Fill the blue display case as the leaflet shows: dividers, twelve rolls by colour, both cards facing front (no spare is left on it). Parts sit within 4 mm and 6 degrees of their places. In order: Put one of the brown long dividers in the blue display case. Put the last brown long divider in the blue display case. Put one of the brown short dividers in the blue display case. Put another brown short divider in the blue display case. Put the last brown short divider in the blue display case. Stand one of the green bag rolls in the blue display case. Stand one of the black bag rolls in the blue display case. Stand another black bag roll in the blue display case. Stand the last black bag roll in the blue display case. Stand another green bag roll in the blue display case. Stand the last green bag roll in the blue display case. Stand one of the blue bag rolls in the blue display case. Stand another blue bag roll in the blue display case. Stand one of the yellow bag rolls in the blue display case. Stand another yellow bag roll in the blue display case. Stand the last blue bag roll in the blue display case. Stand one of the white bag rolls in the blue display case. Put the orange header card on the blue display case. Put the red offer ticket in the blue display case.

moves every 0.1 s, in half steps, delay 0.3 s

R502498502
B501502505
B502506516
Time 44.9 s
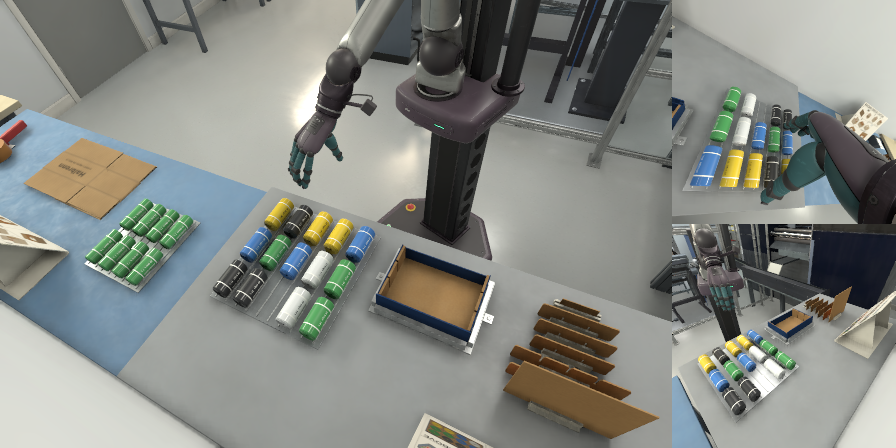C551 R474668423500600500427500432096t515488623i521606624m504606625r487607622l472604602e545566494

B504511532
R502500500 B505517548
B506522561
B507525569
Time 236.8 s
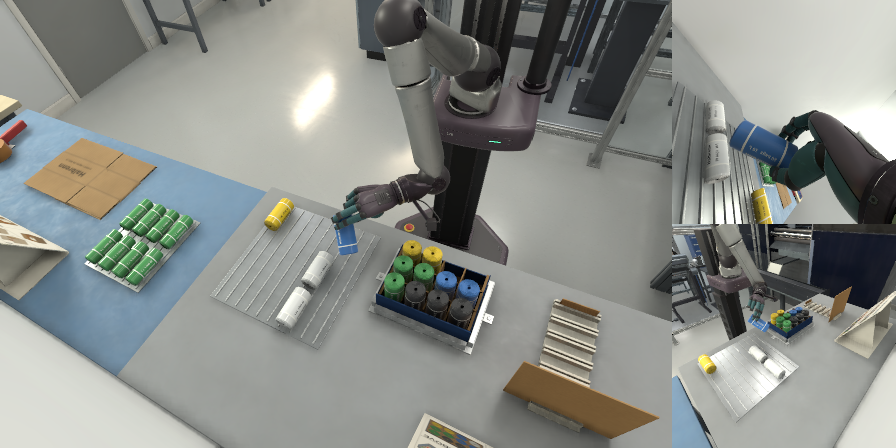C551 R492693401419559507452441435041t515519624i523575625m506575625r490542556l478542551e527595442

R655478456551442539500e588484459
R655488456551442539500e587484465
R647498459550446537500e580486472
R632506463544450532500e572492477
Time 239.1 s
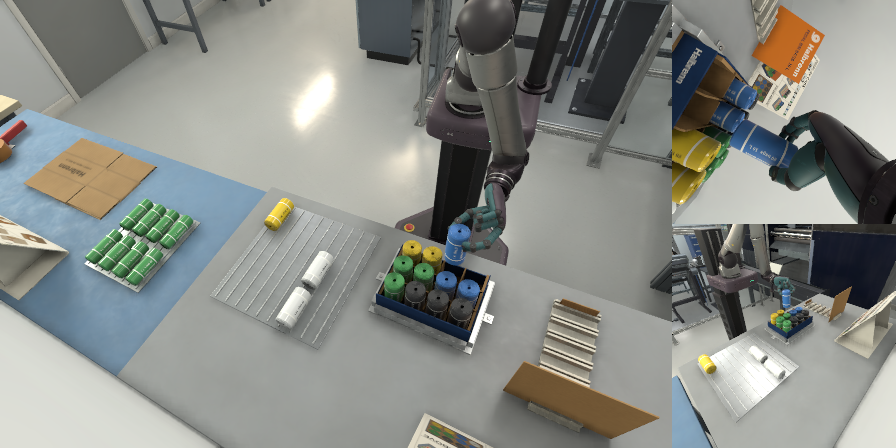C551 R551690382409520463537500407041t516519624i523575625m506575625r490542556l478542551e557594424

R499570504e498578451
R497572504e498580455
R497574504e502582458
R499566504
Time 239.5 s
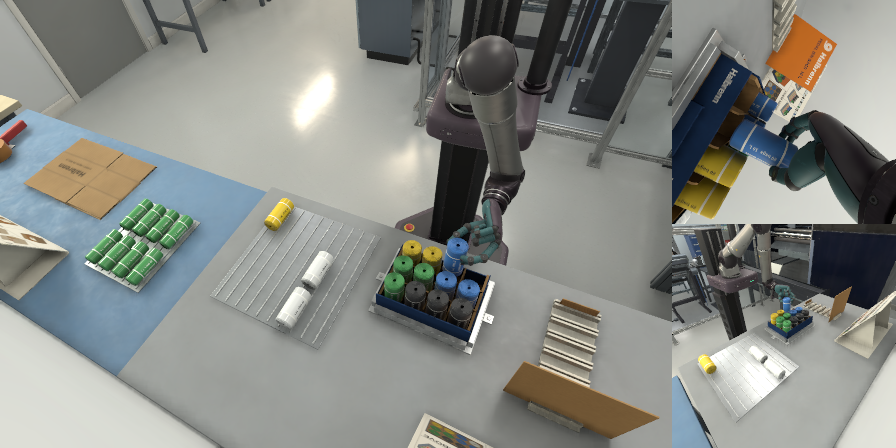C551 R551704381409519463537501407041t515519624i524575625m506575625r490543556l478542551e558608414

R499550504
R500528502
hold
hold
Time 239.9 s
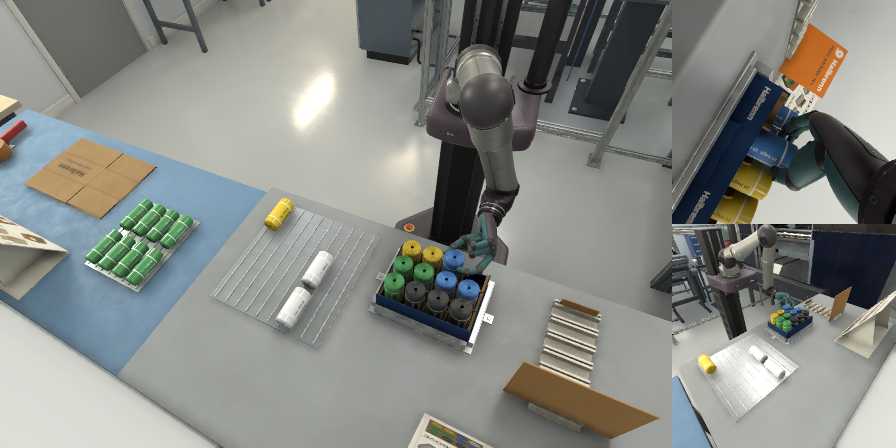C551 R551715382409519463537501407041t515519624i524575625m506575625r490543556l478542551e558621408

hold
Rt502526493i499487497m499488497
Rt500509498i500495499m500496499
Rt500499500i500501500m500501500
Rt500497500i500503500m500503500
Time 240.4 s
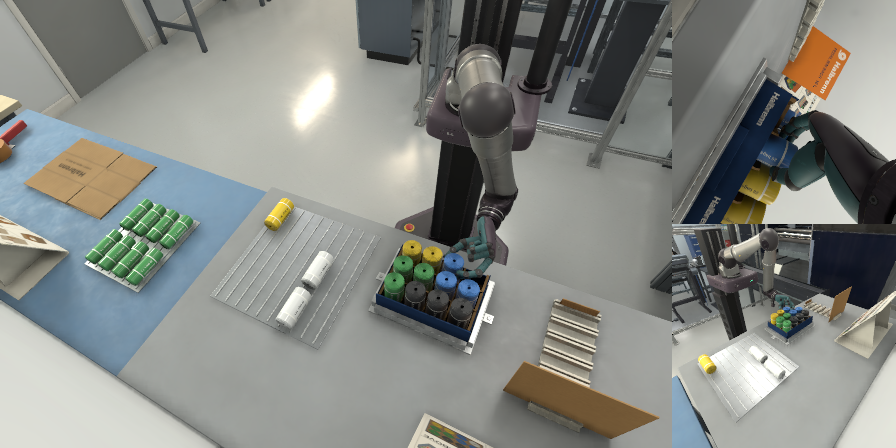C551 R551717382409519463537501407041t515519624i524575625m506575625r490543556l478542551e558622407

Rt500496500i500505500m500505500
Rt500493500i500507500m500507500r500498503l500498503
Rt500495500i499504500m500504500r500497504l500499503
Rt500498500i499501500m500501500r500499505l501498506
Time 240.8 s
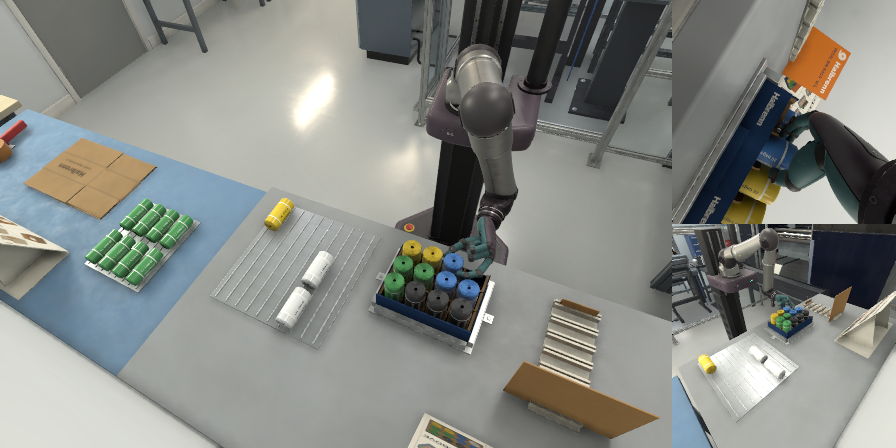C551 R551717382409519463537501407048t515516624i524578625m506578625r490543556l478542551e558622407

Rt500501500r500499503l500499503
Rl501498504
R500494502i500499500m500499500r500500502l501499503
R500474502r500500502
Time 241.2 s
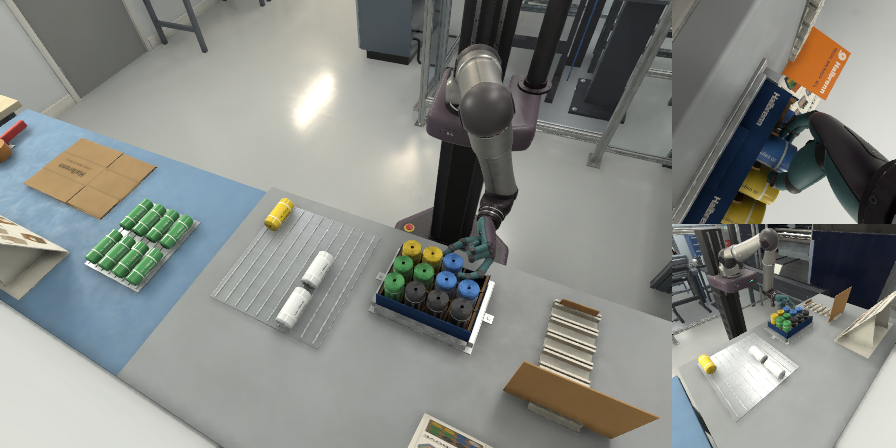C551 R551717382409519463537501407056t515511624i524582625m506582625r490541561l478540556e558622407

R497450504501500496500r500500502
R486434502497506479500r500500502l500500501
R465432503493514459500r500500502e434394574
R425430506486530442500r500500502e405384604
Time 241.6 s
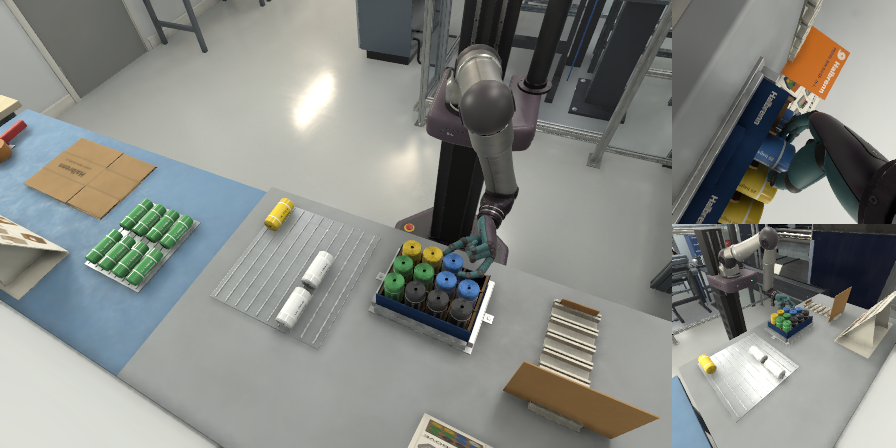C551 R551713381409519463537501407054t515512624i523581625m506581625r490540564l479539559e558619409

R386428511481544433500e396380633
R358432518472558434500e407394641
R349442524468566437500e426414635
R353458529465570443500e444440616
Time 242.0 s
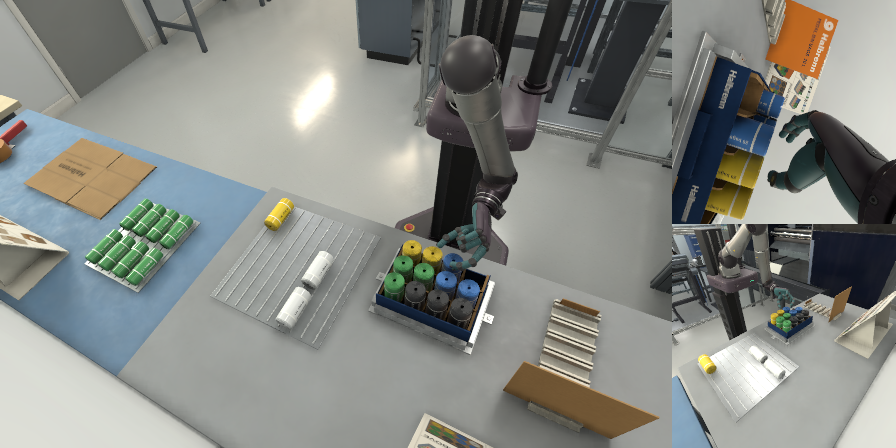C551 R541703382413543474522486403054t515512624i523581625m506581625r490540566l479539559e545600424

R359470532465574447500e455458599
R368482535464574449500e461472582
R376492536462576451500e463484570
R380504537462574451500e460494559
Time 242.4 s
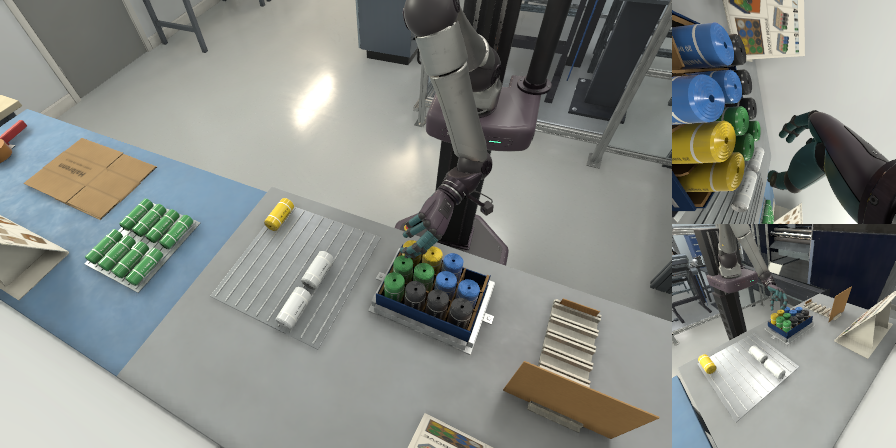C551 R516696387428569496475468409054t515512624i523581625m506581625r490540566l479539559e534587445

R384514535460576452500e455506552
R384524535460576452500e450516546
R387536533457576456500e445530537
R389548530457578462500e438544524
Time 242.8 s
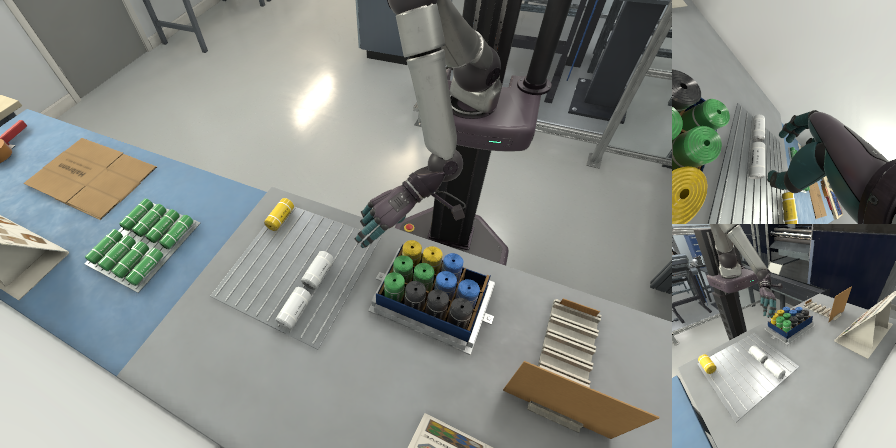C551 R496697394452587506429465439054t515512624i523581625m506581625r490540566l479539559e527586456

R396558525458580468500e434558511
R409564518459582474500e436570496
R425568514462584483500e442576482
R450562510467578492500
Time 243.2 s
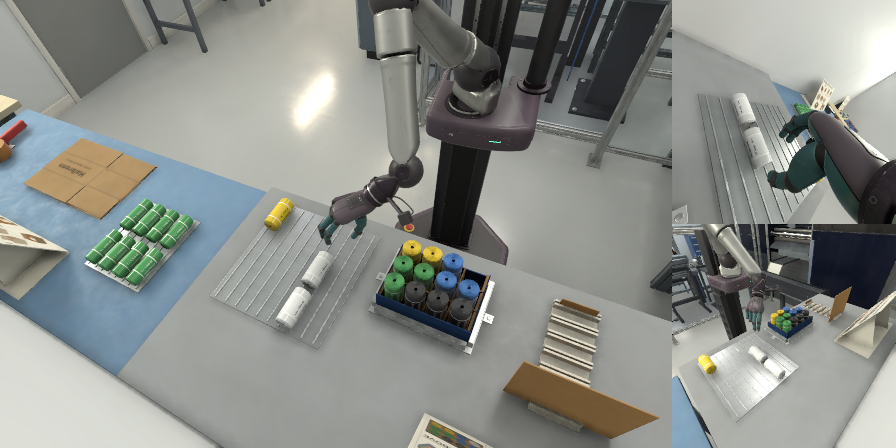C551 R478705398476597498404476486054t515512624i523581625m506581625r490540566l479539559e517592461

R471554506474568497500
R488542502484548500500
R496534501492530501500
R502522500
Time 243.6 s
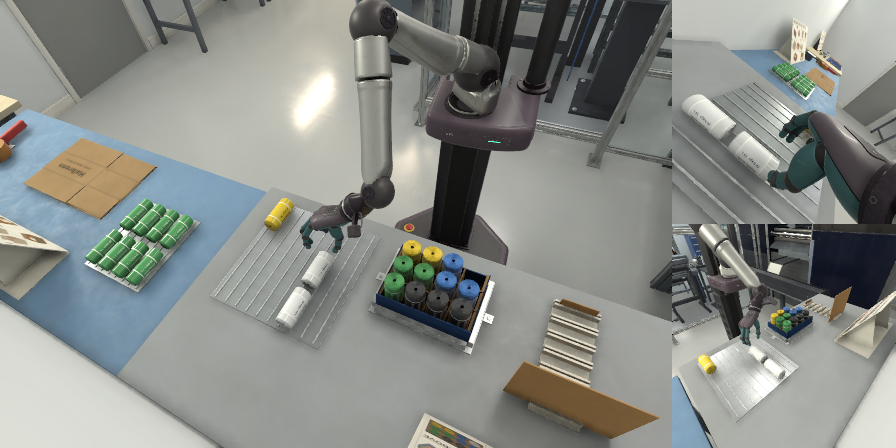C551 R468716400481597488407486535054t515512624i523581625m506581625r490540566l479539559e508604458

R502510502
hold
hold
hold
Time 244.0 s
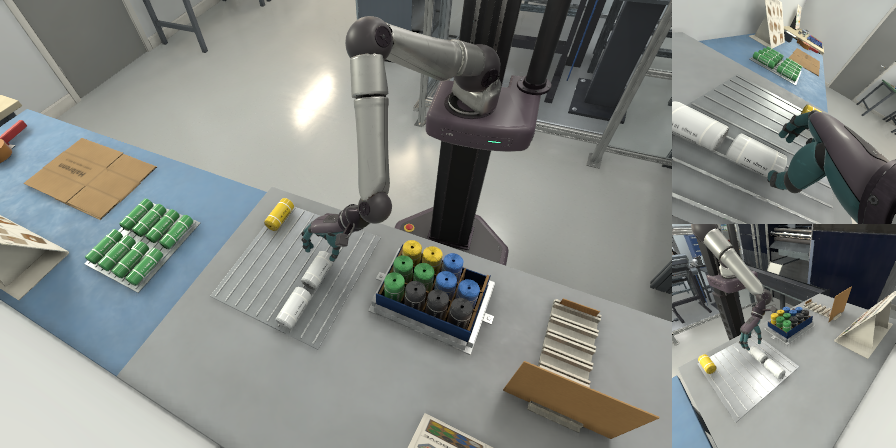C551 R467720400479597487413488548054t515512624i523581625m506581625r490540566l479539559e507609455

hold
R502498500
R504498499498500500500
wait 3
R502514502
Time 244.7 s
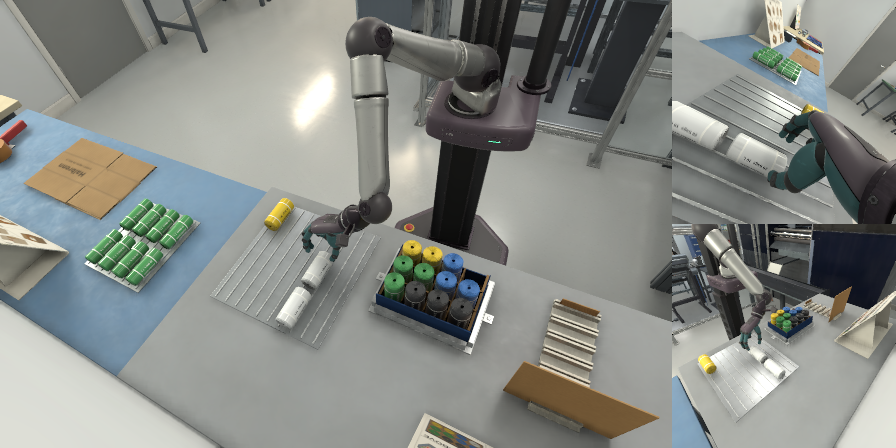C551 R467720399479597486413488547054t515512624i523581625m506581625r490540566l479539559e507609455

R502528502
R502540502
R502538502
R502536502
R502530502
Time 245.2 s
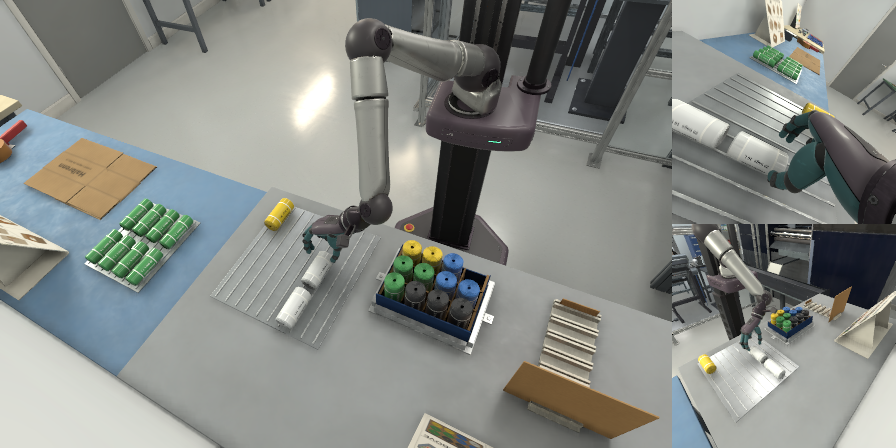C551 R467723399479597486413488547054t515512624i523581625m506581625r490540566l479539559e506611453

R502520502
hold
hold
hold
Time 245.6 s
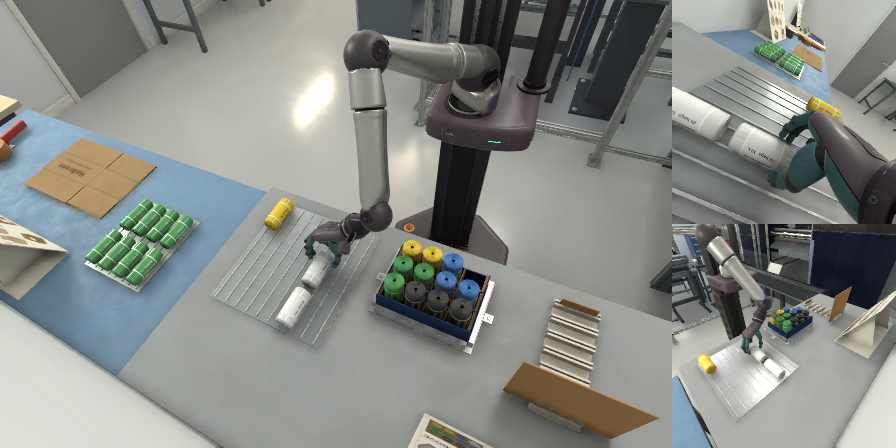C551 R467729399479597486413488547054t515512624i523581625m506581625r490540566l479539559e505615451

Rt500506500i500494500m500494500
Rt500501500i500498500m500497500
Rt501510499i500495500m500496499r500500499l500500499
Rt501521496i499491498m500491497r500500497l500500498
Rt502532491i499484497m499485495l501500497
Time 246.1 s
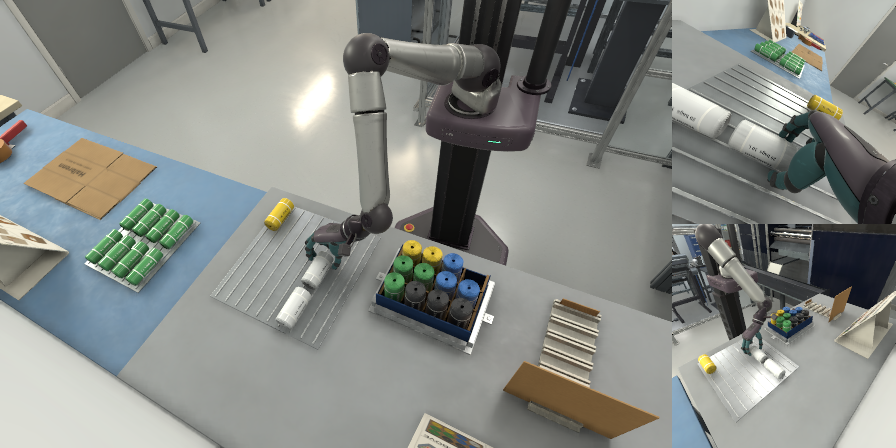C551 R467730399479597486413488547049t515515624i524579625m506578625r490540566l479539559e505616451

Rt502531491i499484497m499485496r500500497
Rt503532491i499482497m499483496r500500497l501501497
hold
Rt503532490m500483495r500500497l500500498
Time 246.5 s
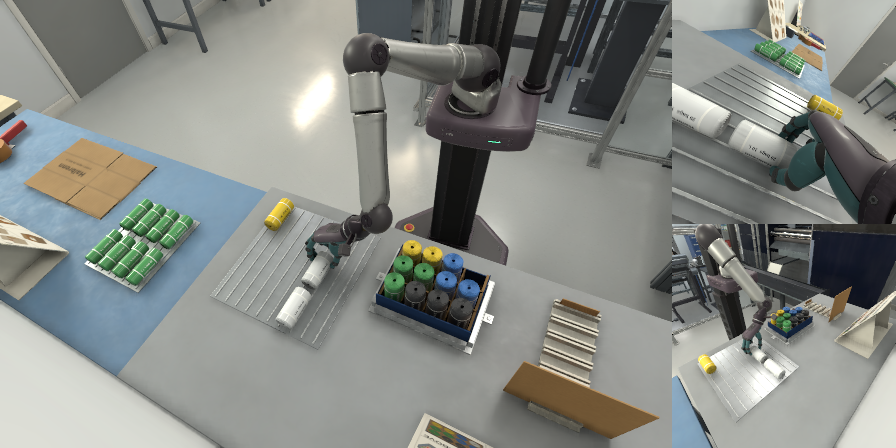C551 R467730399479597486413488547042t515520624i524576625m506577624r490540563l479539557e505616451

Rr500500497l500500498
hold
hold
R500496500r500501498l500501498
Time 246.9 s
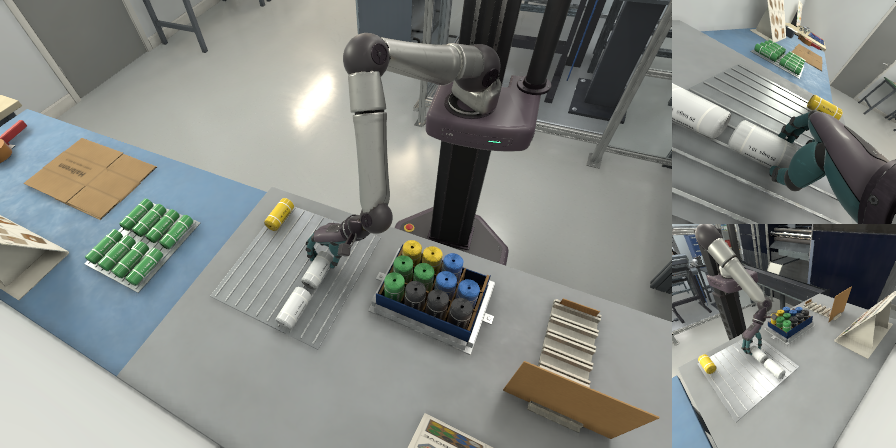C551 R467730400479597486413488547041t515519624i524575625m506576625r490540560l479539554e505615451

R502478500
R502458500502498500500
R504442501507492505500r499501499l500501499e515464510
R510434497516482514500e522460501
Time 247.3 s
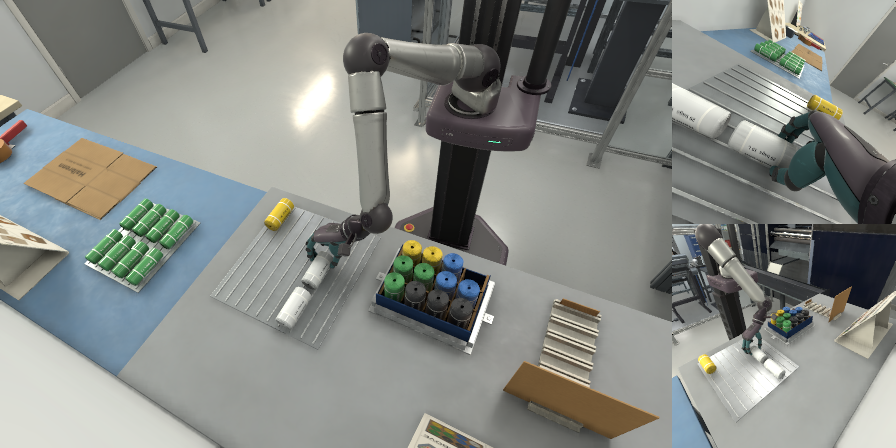C551 R467729399479597486413488547041t515519624i524575625m507576625r491541557l479540552e505615451

R532422488529466526500
R558410475540452536500t504533490r500502499
R585404467547442541500
R606404464551438543500
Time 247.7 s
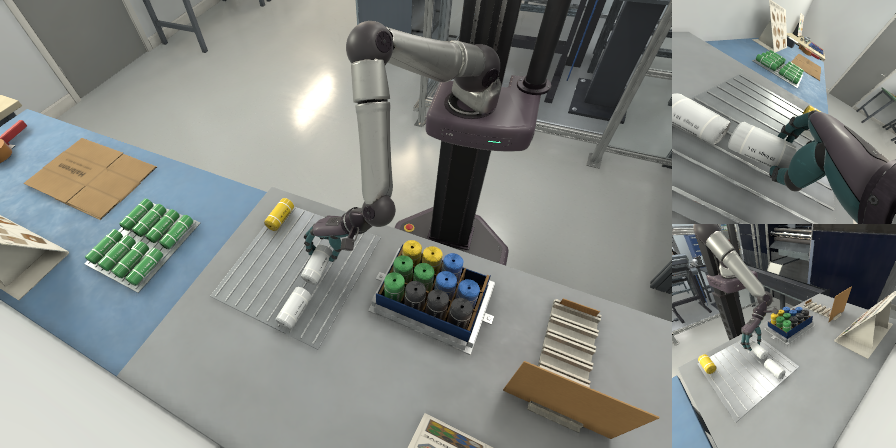C551 R469719399474596492410479538041t515519624i524575625m507576625r490542556l478541551e509608452

R620410461553438543500
R630416463552438545500e585460449
R636426464553438543500e583468454
R637436468553436543500
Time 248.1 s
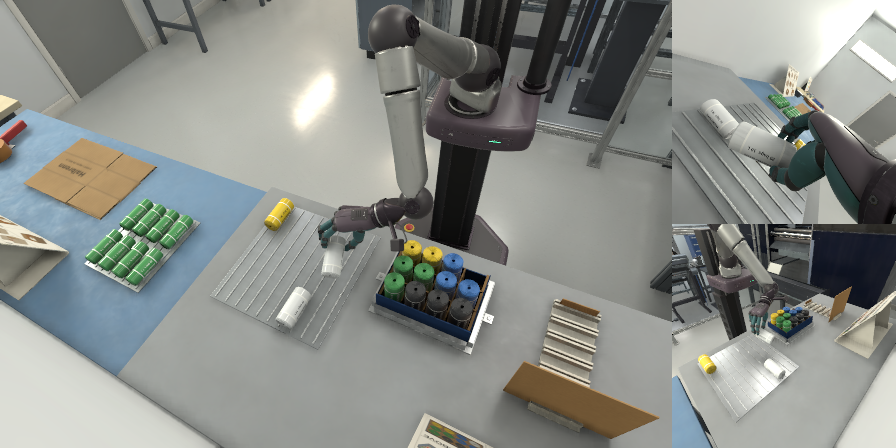C551 R484703393452587506413452495041t515519624i524575625m507575625r490543556l478541551e523598443

R637446470553438543500
R639454472553438543500
R639464474553438543500
R638472476553438541500e576490472
